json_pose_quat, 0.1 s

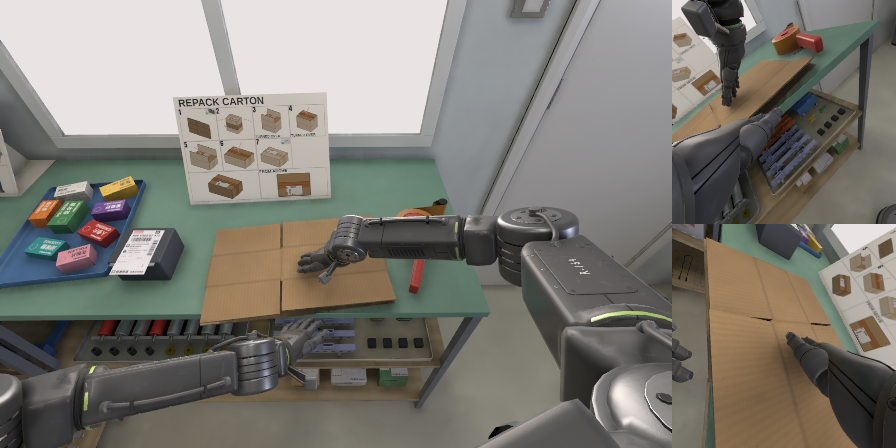R 536 -167 838, -18 -9 -98, 89 41 -20, 26, tips 46 87 62, 22 121 81, 3 132 82, -15 122 82, -34 103 72. L 376 -66 829, -19 -11 -98, -84 54 10, 25, tips 47 -87 62, 23 -120 82, 4 -129 86, -15 -122 82, -33 -103 71. Base. Head -21 46. Camera 128 -30 1489, 64 -25 -73, -36 -93 0
{"right": {"position": [0.536, -0.167, 0.838], "rotation": [0.052, -0.535, -0.839, 0.085], "gripper": 0.026, "thumb": [0.046, 0.087, 0.062], "index": [0.022, 0.121, 0.081], "middle": [0.003, 0.132, 0.082], "ring": [-0.015, 0.122, 0.082], "little": [-0.034, 0.103, 0.072]}, "left": {"position": [0.376, -0.066, 0.829], "rotation": [0.110, 0.479, -0.871, 0.005], "gripper": 0.025, "thumb": [0.047, -0.087, 0.062], "index": [0.023, -0.120, 0.082], "middle": [0.004, -0.129, 0.086], "ring": [-0.015, -0.122, 0.082], "little": [-0.033, -0.103, 0.071]}, "base": [0.000, 0.000, 0.000], "head": [-0.373, 0.810]}

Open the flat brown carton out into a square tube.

{"right": {"position": [0.529, -0.169, 0.825], "rotation": [0.055, -0.535, -0.838, 0.089], "gripper": 0.024, "thumb": [0.047, 0.087, 0.062], "index": [0.022, 0.120, 0.081], "middle": [0.003, 0.129, 0.086], "ring": [-0.015, 0.123, 0.080], "little": [-0.034, 0.103, 0.071]}, "left": {"rotation": [0.110, 0.479, -0.871, 0.006], "index": [0.022, -0.121, 0.081], "little": [-0.034, -0.103, 0.072]}}
